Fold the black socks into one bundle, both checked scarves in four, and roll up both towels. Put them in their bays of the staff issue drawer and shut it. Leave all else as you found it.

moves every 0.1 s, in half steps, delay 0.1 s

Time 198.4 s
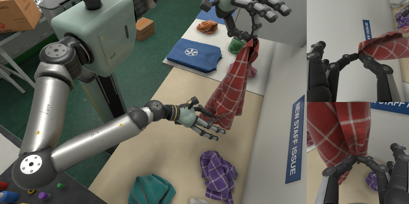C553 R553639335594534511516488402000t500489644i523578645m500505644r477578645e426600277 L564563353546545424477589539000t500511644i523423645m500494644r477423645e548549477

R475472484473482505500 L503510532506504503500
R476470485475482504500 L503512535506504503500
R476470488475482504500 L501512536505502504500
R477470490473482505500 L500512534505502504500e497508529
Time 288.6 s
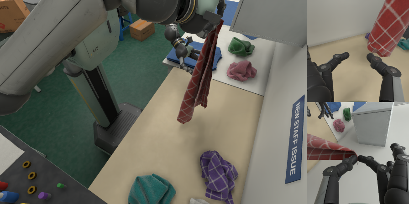C553 R541554359564547561532412534000t500491643i523578645m500507644r477577645e426556301 L548642405549534420415500447040t500530645i523398629m500472646r477400631e513598539

R496500497498478501500
R496498497499478503500
R498498496501480502500
R499498498498480501500
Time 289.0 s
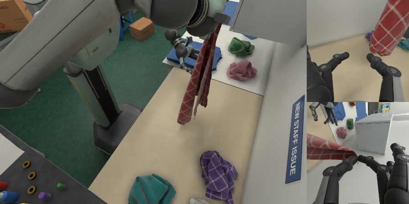C553 R541554358552548571527412539000t500491643i523578645m500507644r477577645e430554304 L548642405549534420415500447040t500530645i523398629m500472646r477400631e513598539

R497498499498478501500
R497498499498478501500
R497500499499478503500
R497498499498478501500
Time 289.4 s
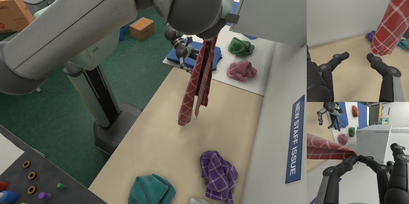C553 R541554358540549577521413544000t500491643i523578645m500507644r477577645e435550309 L548642405549534420415500447040t500530645i523398629m500472646r477400631e513598539

R499498498500478500500
R499498498500478500500
R497500499498478501500e532482540
R497498499498480501500
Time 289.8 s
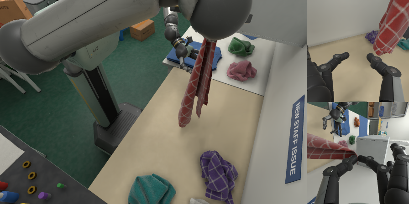C553 R541554357526550583514413548000t500490643i523578645m500507644r477577645e442544317 L548642405549534420415500447040t500530645i523398629m500472646r477400631e513598539

hold
hold
hold
hold
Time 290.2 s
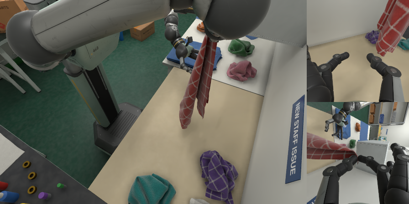C553 R541554357520551584512414549000t500490643i523578645m500507644r477577645e445543322 L548642405549534420415500447040t500530645i523398629m500472646r477400631e513598539

hold
R496500500
R493500499
hold
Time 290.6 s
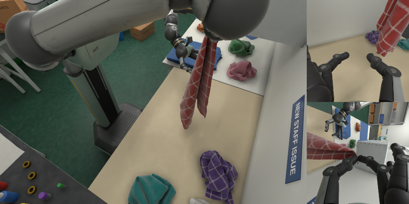C553 R541554357520551584512414549000t500490643i523578645m500507644r477577645e445543321 L548642405549534420415500447040t500530645i523398629m500472646r477400631e513598539

hold
hold
R497498499500498500500
hold
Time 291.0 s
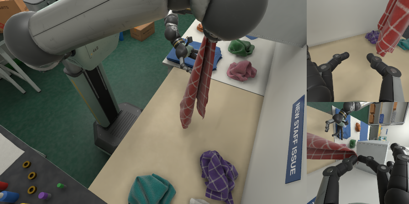C553 R540554357520550584512414549000t500490643i523578645m500507644r477577645e444543321 L548642405549534420415500447040t500530645i523398629m500472646r477400631e513598539

hold
hold
hold
hold
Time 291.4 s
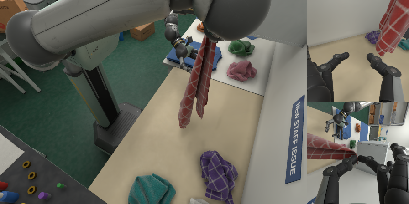C553 R540554357519551584511414549000t500490643i523578645m500507644r477577645e445543322 L548642405549534420415500447040t500530645i523398629m500472646r477400631e513598539

hold
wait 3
R493502499496492493500
R490502498493484486500
R490502498489482483500
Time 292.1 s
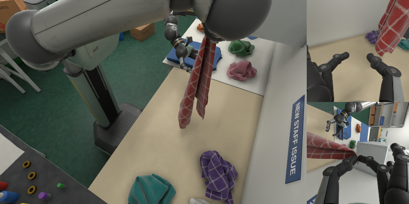C553 R540554357518552584506414551000t500490643i523578645m500507644r477577645e445543322 L548642405549534420415500447040t500530645i523398629m500472646r477400631e513598539

R491502500489482483500
R490502498489480483500
R491504496489480483500
R492502497490482485500
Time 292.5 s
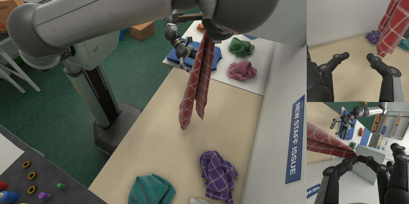C553 R538555356512557582488419558000t500490643i523578645m500506644r477577645e446541324 L548642405549534420415500447040t500530645i523398629m500472646r477400631e513598539

R490502498490480485500
R490502498489480483500
R490502498489482483500
R491502500489482483500
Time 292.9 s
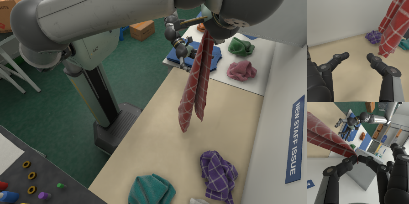C553 R537556356508562578470427561000t500491643i523578645m500506644r477577645e447540327 L548642405549534420415500447040t500530645i523398629m500472646r477400631e513598539

R490502498489480483500
R492502497489480483500
R493502499490482485500
R491502500490482485500
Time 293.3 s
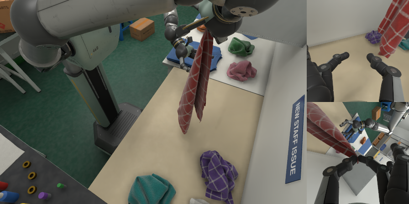C553 R536557355504567574453436561000t500491643i523578645m500506644r477577645e447538328 L548642405549534420415500447040t500530645i523398629m500472646r477400631e513598539

R491500500489480483500
R491500500489480483500
R491500500487482484500
R491500500489482483500
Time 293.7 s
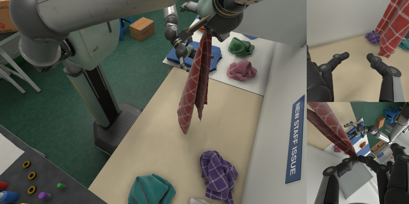C553 R535558355502573568437448557000t500491643i523578645m500506644r477577645e447536330 L548642405549534420415500447040t500530645i523398629m500472646r477400631e513598539

R491500500489482483500
R493502499490482485500
R494500501490480485500t500519490
R494500501489480483500
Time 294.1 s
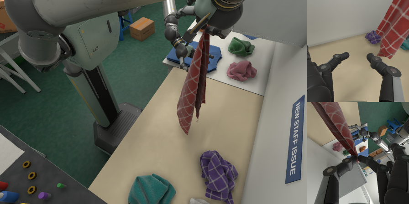C553 R534558355501578562424460551000t500491643i523578645m500506644r477577645e445534332 L548642405549534420415500447040t500530645i523398629m500472646r477400631e513598539

R492500502489482483500
R492500502490480485500
R492500502490478489500
R495500503490478489500
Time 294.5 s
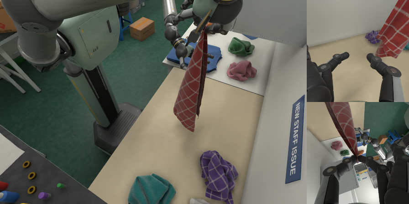C553 R533559355501583556413473541000t500491643i523578645m500506644r477577645e444532334 L548641405549534420415500447040t500530645i523398629m500472646r477400631e513598539

R496500502490478489500
R495500503490478489500
R492500502490478489500
R492498502490478489500
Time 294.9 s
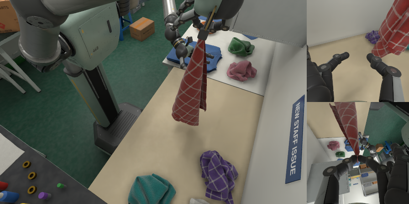C553 R533559356499587550405483527000t500491643i523578645m500506644r477577645e446531337 L548642405549534420415500447040t500530645i523398629m500472646r477400631e513598539

R492498502490478489500
R495500503490478489500t500519490
R494500501491476487500
R494500501491476487500
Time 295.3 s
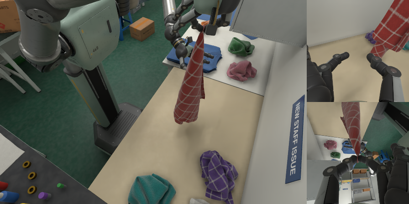C553 R533559356497590543401492511000t500491643i523578645m500506644r477577645e446530339 L548642405549534420415500447040t500530645i523398629m500472646r477400631e513598539

R494500501490478489500
R493500504490478489500
R493498504490478489500
R494498501490478489500
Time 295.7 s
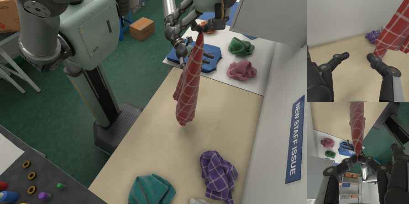C553 R532560357498594535400501494000t500491643i523578645m500506644r477577645e446528342 L548642405549534420415500447040t500530645i523398629m500472646r477400631e513598539

R494498501490478489500e508506503
R492498502492478489500e512512498
R494500501493480490500e514512497
R495500498495488494500
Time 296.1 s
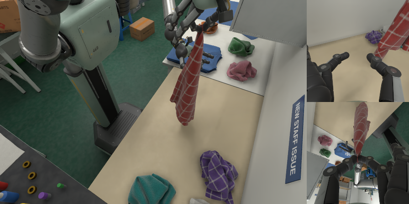C553 R532560357500596528403507477000t500491643i523578645m500506644r477577645e446528343 L548642405549534420415500447040t500530645i523398629m500472646r477400631e513598539

hold
L496498500
hold
R496498500
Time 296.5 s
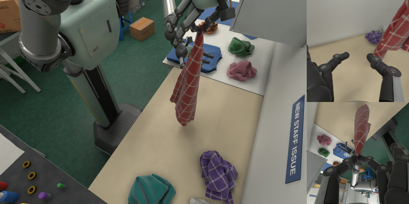C553 R532560357501596527404508473000t500491643i523578645m500506644r477577645e447528343 L548642405549534420415500447040t500530645i523398629m500472646r477400631e513598539

hold
hold
hold
hold
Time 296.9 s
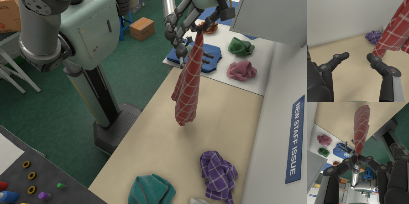C553 R532560357501596527404508474000t500491643i523578645m500506644r477577645e447528343 L548641405549534420415500447040t500530645i523398629m500472646r477400631e513598539

hold
hold
hold
hold
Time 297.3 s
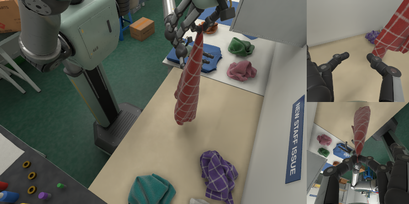C553 R532560357501596527404508474000t500491643i523578645m500506644r477577645e446528343 L548641405549534420415500447040t500530645i523398629m500472646r477400631e513598539

hold
hold
hold
hold
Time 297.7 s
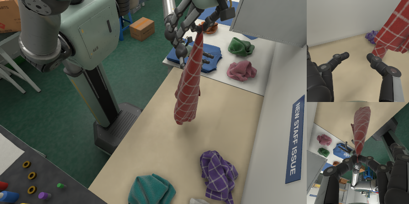C553 R532560357501596527404508474000t500491643i523578645m500506644r477577645e446528343 L548641405549534420415500447040t500530645i523398629m500472646r477400631e513598539

hold
hold
hold
hold
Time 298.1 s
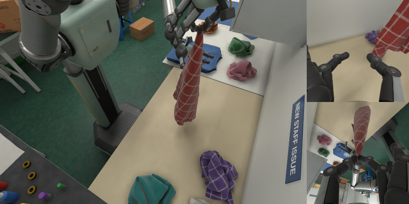C553 R532560357501596527404508474000t500491643i523578645m500506644r477577645e446528343 L548641405549534420415500447040t500530645i523398629m500472646r477400631e513598539

hold
hold
hold
hold
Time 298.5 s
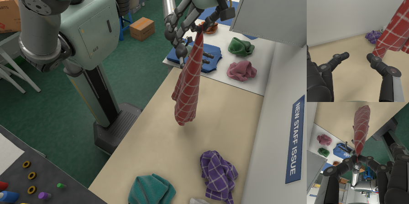C553 R532560357501596527404508474000t500491643i523578645m500506644r477577645e446528343 L548641405549534420415500447040t500530645i523398629m500472646r477400631e513598539

hold
hold
hold
hold
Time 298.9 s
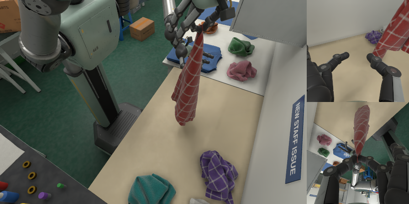C553 R532560357501596527404508474000t500491643i523578645m500506644r477577645e446528343 L548641405549534420415500447040t500530645i523398629m500472646r477400631e513598539

hold
hold
hold
L475512484499496498500t500499499r500498498
L454526468499494498500t500495499i500501501m500505499
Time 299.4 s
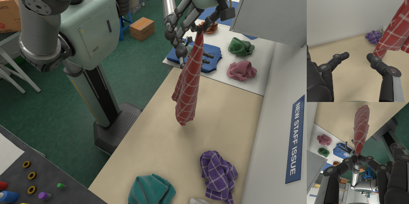C553 R532560357501596527404508474000t500491643i523578645m500506644r477577645e446528343 L548642405550534420415500447040t500530645i523398629m500472646r477400631e513598539

L445532461499492498500t500498499i500499500m500501500
R496500497 L448532462499492498500t500498500i500500501m500503500
L448530462500492500500t500501500i500499500m500499500r500496496
L454526463499492498500e529568426
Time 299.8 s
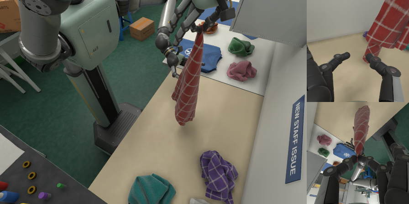C553 R532560356501596527404508474000t500491643i523578645m500506644r477577645e447528343 L537649397554533423418500442035t500527645i523397629m500475646r477401632e520607529

L456522464499492498500m500499500r500497497e522576418
L461520464499490498500e513584414
L466516461497490499500
L471512461499492498500r500497498
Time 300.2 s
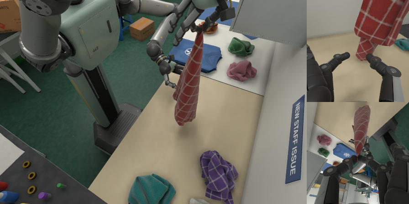C553 R532560357501596527404508474000t500491643i523578645m500506644r477577645e447528343 L528654389559533426422500437036t500528645i523398630m500474646r477401632e524623512

L474508459499492498500e475588414
L473508458499490498500r500496496e461596414
L475506457499490498500r500498498e450590418
L477504456498490496500e441582423
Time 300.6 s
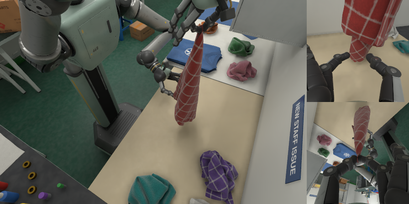C553 R532560357501596527404508474000t500491643i523578645m500506644r477577645e447528343 L523657380564533430426500433036t500528645i523398630m500474646r477398630e519642494

L477504456498492496500e423584436
L476504458499492498500e409584446
L481502465499490498500e410570453
L484502470499490498500e421550458
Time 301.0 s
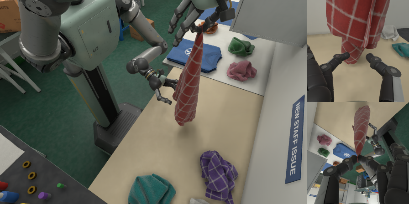C553 R531560356501596527404508474000t500491643i523578645m500506644r477577645e447528343 L519658371568532434431500428036t500528645i523398630m500474646r477398629e503661480

L487502475499492498500e434536465
L491498482499492498500e442528472
L495494491e459518483
L498488496e476512492
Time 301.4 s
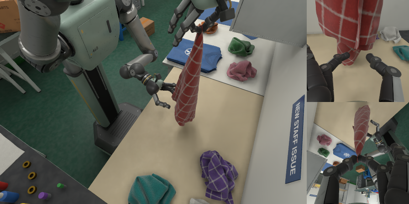C553 R531560356501596527404508474000t500491643i523578645m500506644r477577645e447528343 L517658366572531438435500424036t500528645i523398630m500474646r477398629e487670471

L500482500e482508491
L500474500e479506486
L499468498e470508482
L497470499e466510482
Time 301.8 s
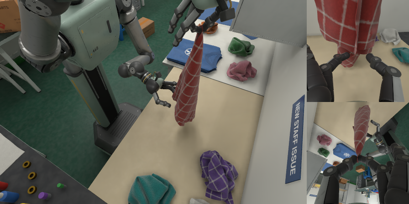C553 R531560356501596527404508474000t500491643i523578645m500506644r477577645e447528343 L517654366572531438435500424036t500528645i523398630m500474646r477398629e481672469

L498480501e476506488
hold
hold
L499498503
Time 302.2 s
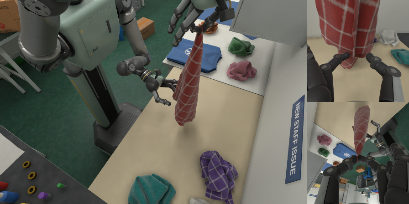C553 R531560356501596527404508474000t500491643i523578645m500506644r477577645e447528343 L517651366572531438435500424036t500528645i523398630m500474646r477398629e476674466

Lt500499500m500501500
Lt500498500i500500499m500502500e496502500
L499496503t500493499i500501501m500510498r500503503e487504500
L497494504t500498500i500499499m500502500r500499500e482506500
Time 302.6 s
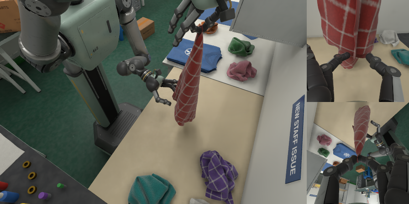C553 R531560356501596527404508474000t500491643i523578645m500506644r477577645e447528343 L517651366573531438435500424034t500527645i523399631m500475646r477398629e475674466

L498494505t500496501m500503501e480504501
L500494504t500496499i500498498m500504499r500500499e481504503
L500494504t500490497i500501501m500514495r500503503e483504502
Lt500498500i500498498m500501500r500499499e482506500
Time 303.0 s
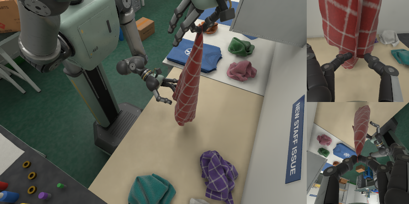C553 R531560356501596527404508474000t500491643i523578645m500506644r477577645e447528343 L518650366572531438435500424023t500522644i523400631m500481645r477400631e471675467

L498496505t500497501m500500502e480506501
Lt500502501m500496502e480504501
L500496504t500494498i500500499m500509497r500501501e480504501
L500494504t500499501i500497497m500501501r500499499e482504500
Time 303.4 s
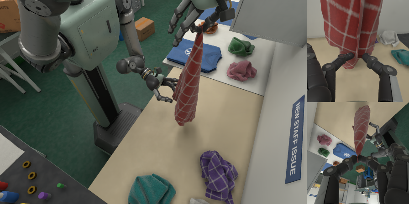C553 R531560356501596527404508474000t500491643i523578645m500506644r477577645e447528343 L518650367572531438435500424018t500519644i523400632m500484646r477398630e466676467

Lt500497501m500502502e481502499
L497496504t500498501m500500502e481502499
L500494504t500496500m500504500e481502499
L500494504t500495500e479502500
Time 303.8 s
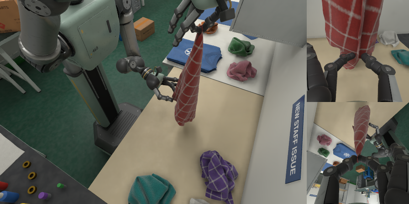C553 R531560356501596527404508474000t500491643i523578645m500506644r477577645e447528343 L518649368572531438435500424011t500516645i523401632m500487647r477399631e461677466

L498494505t500496498i500497498m500507497r500499499e481502499
L498496505t500489495i500500499m500517492r500501501e488502499
L500496504t500499501i500497497m500501501r500498498
Lm500497503
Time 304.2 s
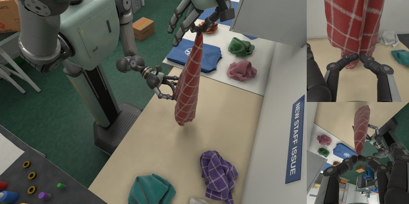C553 R531560356501596527404508474000t500491643i523578645m500506644r477577645e447528343 L518648368572531438435500424000t500511643i523401632m500494644r477401632e457677466

Lt500494498i500499500m500508497r500498498
Lt500484492i500505504m500524487r500502501
Lt500477488i500506505m500532479r500505504
Lt500478488i500506505r500506505
